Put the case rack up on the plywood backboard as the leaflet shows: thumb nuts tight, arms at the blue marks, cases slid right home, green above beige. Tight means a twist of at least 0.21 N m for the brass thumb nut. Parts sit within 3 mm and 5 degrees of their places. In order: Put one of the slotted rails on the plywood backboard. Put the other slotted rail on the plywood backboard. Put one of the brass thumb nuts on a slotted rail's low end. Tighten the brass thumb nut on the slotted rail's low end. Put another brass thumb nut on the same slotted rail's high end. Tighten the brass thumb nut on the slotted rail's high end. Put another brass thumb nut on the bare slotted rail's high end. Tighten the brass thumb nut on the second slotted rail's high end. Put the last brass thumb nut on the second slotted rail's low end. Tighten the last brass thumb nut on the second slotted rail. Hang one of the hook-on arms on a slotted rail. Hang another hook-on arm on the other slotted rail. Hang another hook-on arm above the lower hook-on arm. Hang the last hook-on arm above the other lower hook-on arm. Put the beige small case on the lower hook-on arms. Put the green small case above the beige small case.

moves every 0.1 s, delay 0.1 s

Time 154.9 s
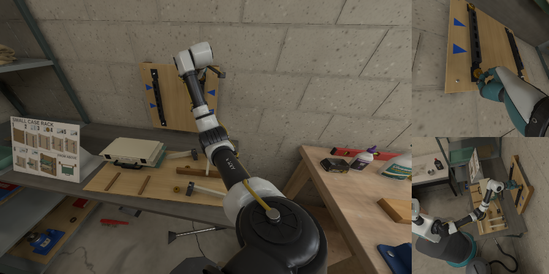C537 R495529443523487596449583523000t533578594i518600624m505540564r490538559l478538555e508573344 E449536

R502498502i520503498
R506493500i516501498
R506487498i512496499
R506484496i506494501
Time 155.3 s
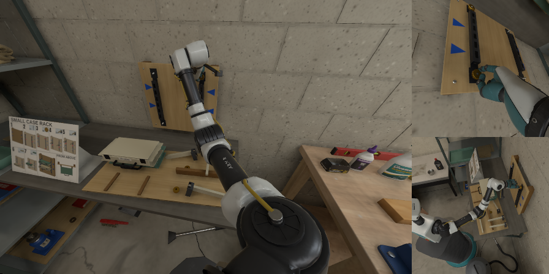C537 R493530444524489597451585522000t533578594i539614619m505540564r490538559l478538555e504570342 E449536

R506483495i502491503
R509485494i498490505
R512486493i495485508
R511487493i493482510
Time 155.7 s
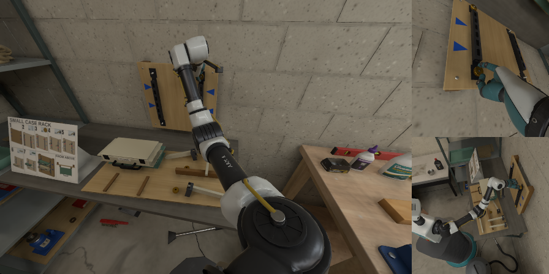C537 R494527443524489597453586521000t533578594i547623612m505540564r490538559l478538555e502568342 E449536

Ri492479512
Ri489478512
R500491497i485476513
Ri484482509
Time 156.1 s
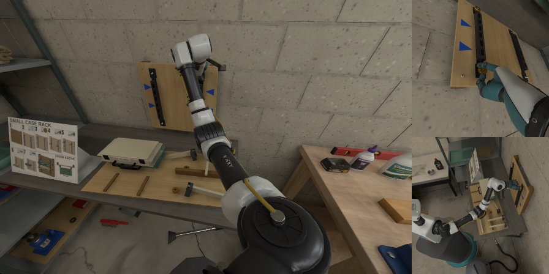C537 R497525442525488596455586522000t533578594i548615616m505540564r490538559l478538555e502567343 E449536

Ri491494503
R504504500i495506499
R514506496i496510497
R518506491i499511497
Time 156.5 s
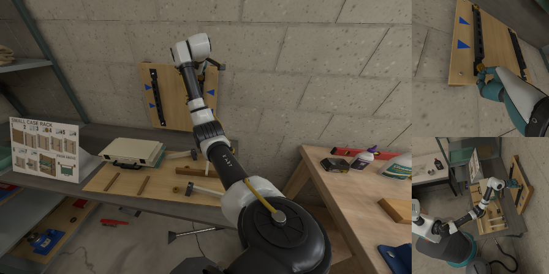C537 R497525443524487596454586523000t533578594i530598625m505540564r490538559l478538555e503567343 E449536

R516504486i501511496
R508501480i501510496
R500498476i501504498
R497497481i501500500
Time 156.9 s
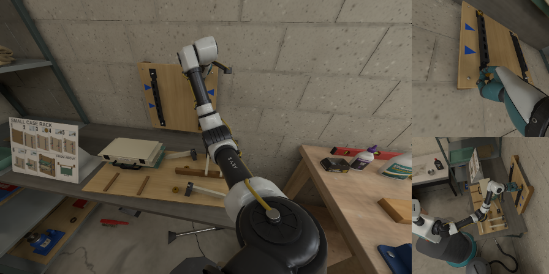C537 R502527439524488596454586523000t533578594i528610621m505540564r490538559l478538555e510573344 E449536

R498498490i500498501
hold
hold
R501498498
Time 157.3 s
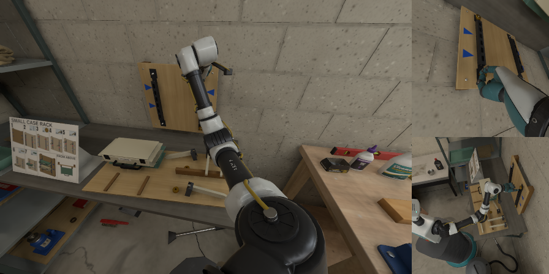C537 R501527434524488596454586523000t533578594i529610621m505540564r490538559l478538555e511575344 E449536

hold
hold
Rt499491511i499499501m500499506
Rt495463528i497498502m500503529r500500502
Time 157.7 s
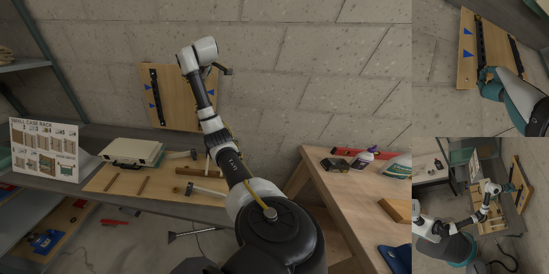C537 R502527434524488596454586523000t533578594i529610621m505540564r490538559l478538555e511575344 E449536

Rt490435531i496496503m500527553l501500502
Rt486424518i496497502m501559552r500501504
Rt486442502m501557531r500501504l501501504
Rm501538508
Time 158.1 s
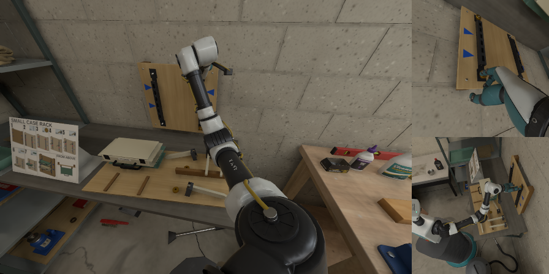C537 R502527434524488596454586523051t524519627i525607624m505563617r490538561l478538556e511575344 E449536

Ri500499500m501518500
Rt499496499r500501501
Rr500501501
R497501498500499502500t500516501i500490500m500489499r500501502
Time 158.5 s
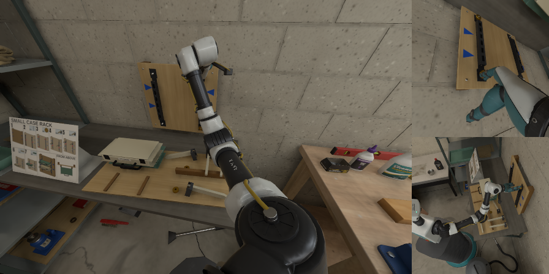C537 R502527434524488596454586523096t515488623i523603625m506605626r490539564l479539559e511575344 E449536

R492506496499499506500t500512502i500491500m500489500
R486513496498498511500t500514501i500491500m500489500
R483520499498496514500t500510499i500491499m500488500
R483523503498496516500t500510500i500490500m500488500
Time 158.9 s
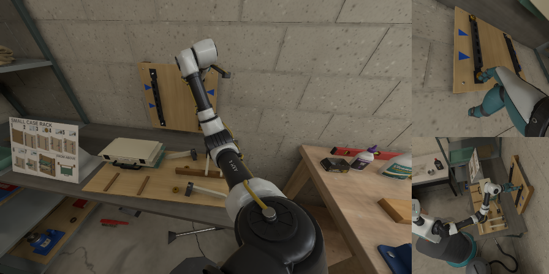C537 R499530434524491597447582521078t515501625i523593626m506595625r490540566l479539559e512577343 E449536

R486523507498496516500t500510500i500490500m500488500
R488520507498496515500t500511500i500488500m500488500
R491516506499496512500t500504500i500498500m500498500
R494509504500498508500t501517497i500492499m500493498r500501498l500500498
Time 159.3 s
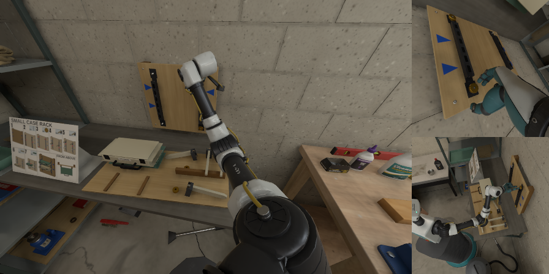C537 R492540437520499598430569515051t515514625i523580626m506579626r490540566l479539559e519582342 E449536

R497503501t500503500i500497500m500497500r499500500l500500501
Rt500503500m500497500l500500501
Rt501513497i499490498m500491498r500500499l500500499
Rt500497500i501500500m500500501r500500501l501500500
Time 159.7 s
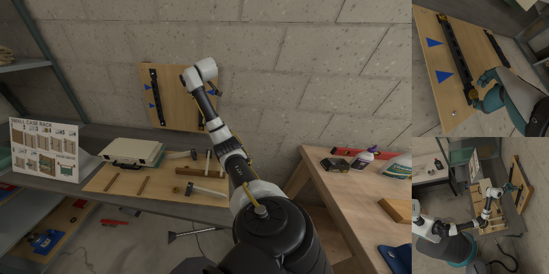C537 R490543438518500598425564514038t515522624i523574626m506575625r490540566l479539560e521583342 E449536

R501496498i501502500m500502501
R500489494500501496500t499490502r500500501l500500501
R500480490501502492500i500502500
R501470490501503487500
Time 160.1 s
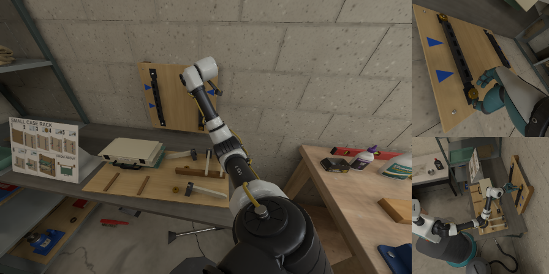C537 R491542437518500598426566514039t515520624i524574625m506574626r490540566l479539560e520583342 E449536

R504465492502504485500
R507464496502504484500
R509467499502504484500
R509472500502504486500
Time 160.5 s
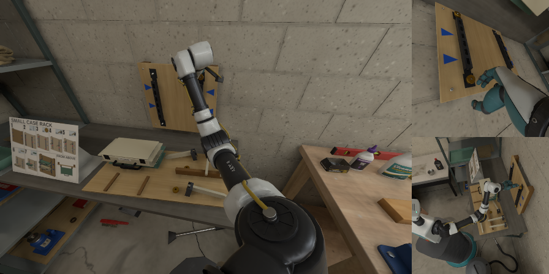C537 R492530435522494597441578519041t515519625i524574625m506575626r490540566l478539560e507575343 E449536

R506478499502503490500
R503487498
R501493498501500498500
hold
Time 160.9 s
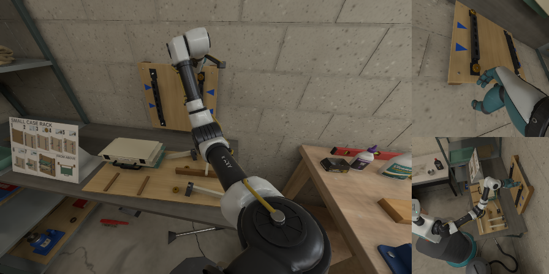C537 R495521436524488596453586522041t515519625i524574625m506575626r490540566l478539560e501568343 E449536

R500498498500500500500
hold
Rt505502500i500504500
Rt530517497i501520500m500512502r500499505l501500501
Rt549538485i502541493m500534502r498509534l500500514
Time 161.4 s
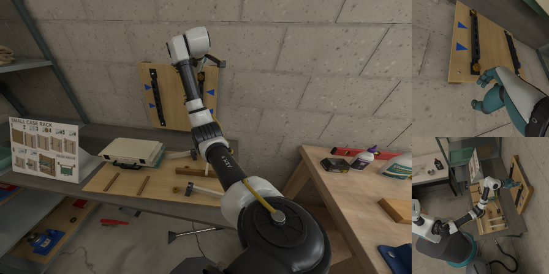C537 R495521436524488596454586522041t518520625i524577625m506575626r490540566l478539560e501568343 E449536

Rt547556468i502557478m499558491r494551554l492522540
Rt519564456i502546474m498559479r492596531l482564537
Rt492552461i501524482m498538481r493589502l478580511
Rt484530478i500508493r499551482l486559488
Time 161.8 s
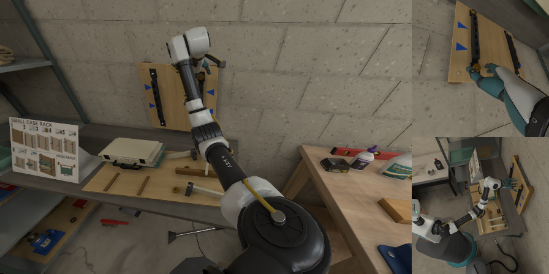C537 R495521436524488596454586522039t572584588i527637604m505639615r483610620l466578605e501568343 E449536

Rt489511492i500501500m499502498l496523486
Rt496497506i501493507m500479512r502494504l500503496
Rt494488514i502486512m500423512r503447516l503478513
Rt487482518i503480515m501398474r506406490l514435508
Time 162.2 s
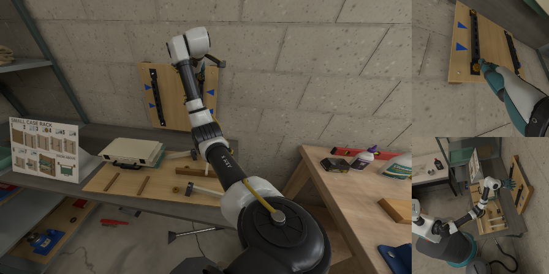C537 R495521436524488596454586522019t556601578i527636605m504634617r483632608l458617590e501568343 E449536

Rt479480516i501478513m501422442r506414451l519422474
Rt482487507i500485508m501469445r504454443l514445456
Rt489495502i499490504l508483458
Rt496498500m500501493
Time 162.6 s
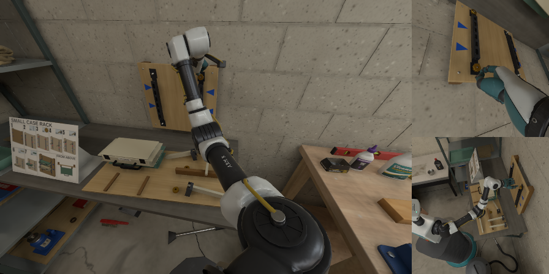C537 R495521436524488596454586522000t534581595i529613620m505540568r490537567l477536566e501568343 E449536

Rt499498500i500498501m500500498r500501494l501501493
R501498501t500497500
R502498507
R503498512
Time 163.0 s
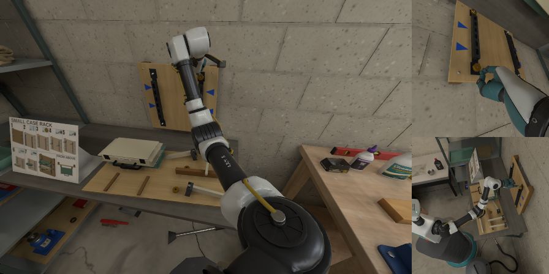C537 R495521436524488596454586522000t533579595i529610621m505540564r490538559l478537554e501568343 E449536

R503499513
R503499511
R502499508
R504501503
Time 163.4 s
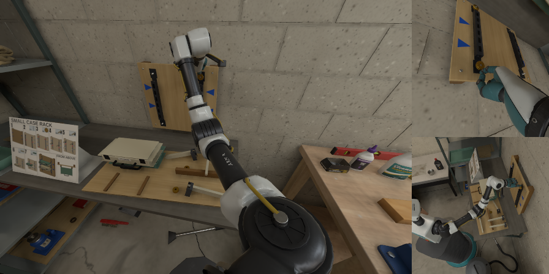C537 R496521442524488596454586522000t533578595i529610621m505540564r490538559l478537554e501565343 E449536

R509505499
R511509497
R509512497
R504513498
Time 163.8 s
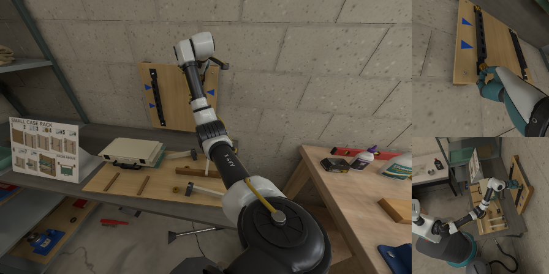C537 R499524443524488596454586523000t533578595i527607622m505540564r490538559l478537554e504567344 E449536

R499513498i502505498
R496512499i503506498
R493511501i502510497
R490508501i500511496
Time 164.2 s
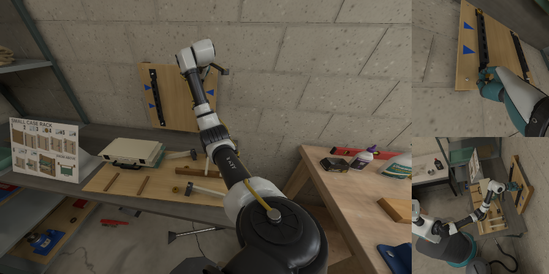C537 R500529443524488596454586523000t533578595i530603624m505540564r490538559l478537554e507571344 E449536

R487506500i499509497
R485502500i499509497
R484497500i498506497
R487492499i497504498
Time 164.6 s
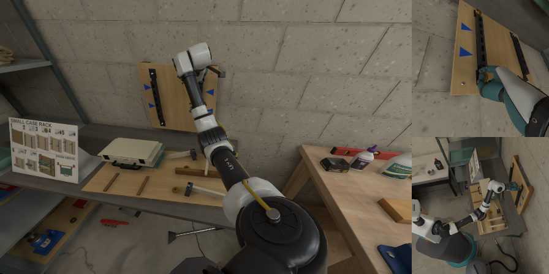C537 R496532443524488596455586522000t533578595i534614620m505540564r490538559l478537554e505573343 E449536

R491490499i496499500
R495488498i495497502
R499488498i496496502
R503487498i497495502
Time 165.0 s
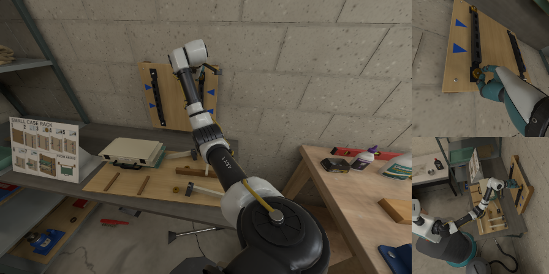C537 R493529444524488596454586522000t533578595i529617618m505540564r490538559l478537554e502570342 E449536

R505489497i499497501
R507490497i500494503
R510491496i500492504
R512494496i503491504
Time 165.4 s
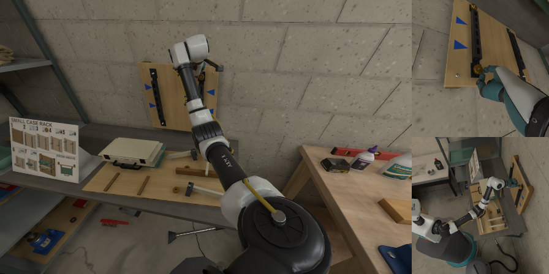C537 R494525443524488596453586522000t533578595i524616618m505540564r490538559l478537554e501567343 E449536

R514498496
R514503496i507494502
R513507497i508496501
R509510499i509500500
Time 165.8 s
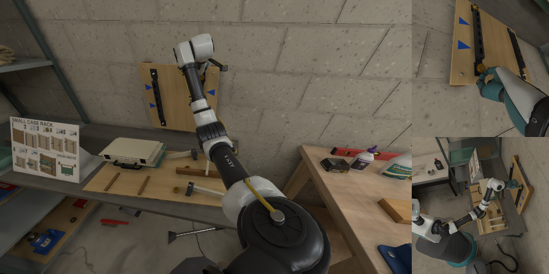C537 R499525443524488596452585523000t533578595i524603623m505540564r490538559l478537554e505568344 E449536

R502512500i505501500
R497511499
R494510499i502508497
R491508499i502511496
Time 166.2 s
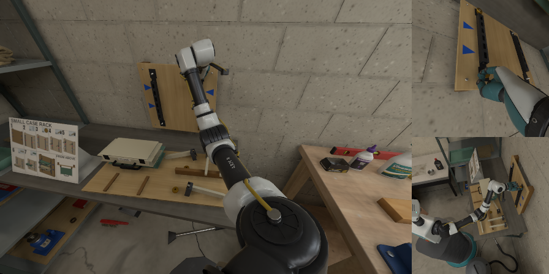C537 R499529443524488596454586523000t533578595i531599625m505540564r490538559l478537554e507571344 E449536

R488506500i502512496
R486503500i500509497
R485499500i498509497
R486495499i496507498
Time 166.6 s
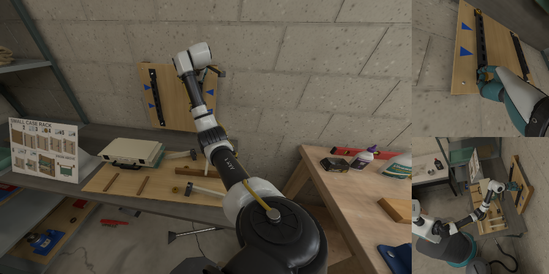C537 R496531443524488596455586522000t533578595i537609621m505540564r490538559l478537554e505572343 E449536

R488491498i494504499
R493488498i494501500
R498487498i494500500
R503488498i494499501
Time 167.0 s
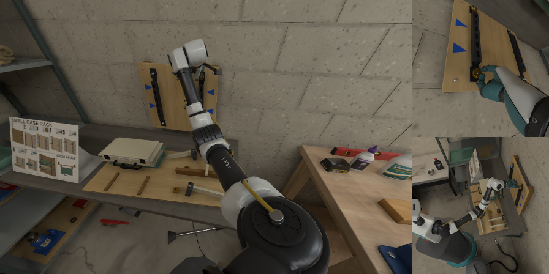C537 R493529444524488596454586522000t533578595i531618618m505540564r490538559l478537554e502570342 E449536

R505489498i496497502
R507490497i497494503
R509492496i499492504
R510494496i499490504
